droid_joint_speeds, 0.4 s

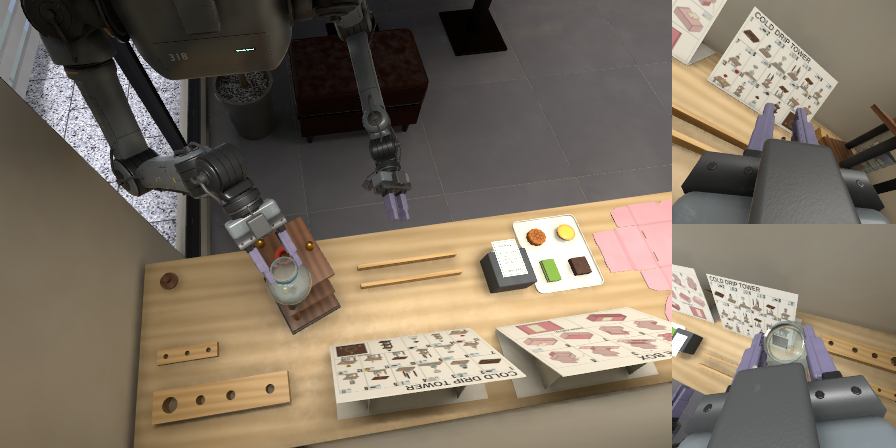R joints 25 1 -44 115 0 -82 23, 522 84 488, 71 36 -60, 45 -89 1, 48. L joints -47 14 11 110 1 18 45, 341 382 251, 99 2 -13, 7 -89 45, 26. Torso joints 617. Base. Camera 763 146 1164, -42 7 -90, 15 99 0

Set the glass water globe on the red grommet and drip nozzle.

[-0.19, -0.13, -0.02, 0.40, -0.08, -0.60, -0.08, 0.60, 0.00, 0.00, 0.00, 0.00, 0.00, 0.00, 0.00, 0.72, 0.000, 0.000, 0.000, 0.000]
